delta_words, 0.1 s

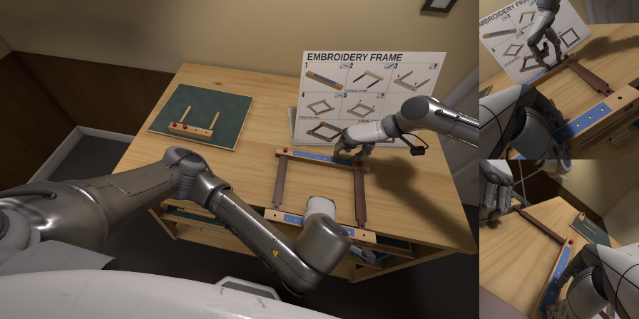R 337 592 419, -3 100 1, -97 -3 23, 16, tips 15 28 134, 17 74 135, 7 47 80, -11 43 71. L 219 613 207, 13 99 -2, -27 2 -96, 24, tips 15 -30 134, 24 -71 135, 6 -71 135, -11 -70 131. Base. Head 13 55. Camera 632, 0 82 57, 100 0 0

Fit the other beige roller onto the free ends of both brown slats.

R right 1 down 3 near 1 tipaway 0 open 3t500497500i500499500m500500500r500500500 L up 2 close 15t498472490i498516495m501507498r499505499 B500500500 E500500
